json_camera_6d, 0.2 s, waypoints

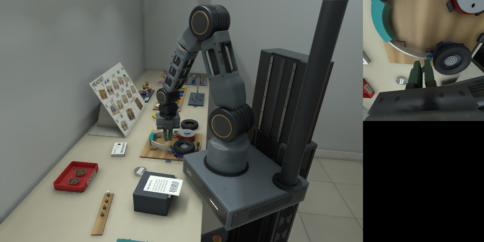R -59 67 1092, -3 90 43, 99 -4 17, 9. Base. Camera 621, 3 -90 -44
{"arm": {"position": [-0.059, 0.067, 1.092], "rotation": [-0.169, -0.434, 0.885, 0.985, -0.044, 0.166], "gripper": 0.009}, "base": [0.000, 0.000, 0.000]}

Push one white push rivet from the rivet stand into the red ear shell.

{"arm": {"position": [-0.031, 0.046, 1.138], "rotation": [-0.087, -0.439, 0.894, 0.996, -0.014, 0.090], "gripper": 0.000}, "base": [0.000, 0.000, 0.000]}
